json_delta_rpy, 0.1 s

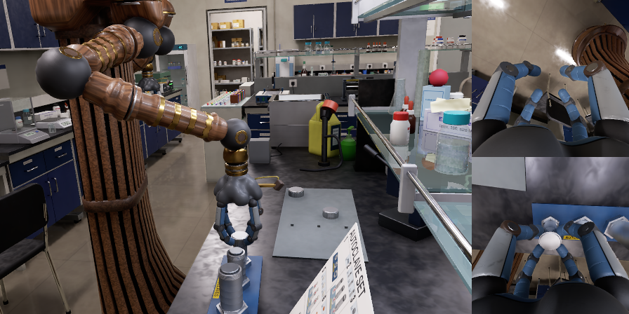R 350 -568 106, 0 0 -100, -79 -61 0, 45, tips 0 -32 179, 31 0 179, 0 32 179, -33 0 179. L -56 635 284, 0 0 -100, 90 -43 0, 60, tips 0 40 179, 39 0 178, 0 -39 178, -39 0 178. Base. Camera 307 -1538 606, 4 96 -27, 100 -6 -4

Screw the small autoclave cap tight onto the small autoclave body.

{"right": {"position": {"x": 0.5, "y": -0.5, "z": 0.1}, "rotation": {"roll": 0.0, "pitch": 0.0, "yaw": 9.7}, "grip": 0.27, "thumb": {"thumb_x": 0.0, "thumb_y": -4.3, "thumb_z": 0.0}, "index": {"index_x": 6.4, "index_y": 0.2, "index_z": 0.0}, "middle": {"middle_x": -0.3, "middle_y": 4.5, "middle_z": 0.0}, "ring": {"ring_x": -4.5, "ring_y": 0.0, "ring_z": 0.0}}}
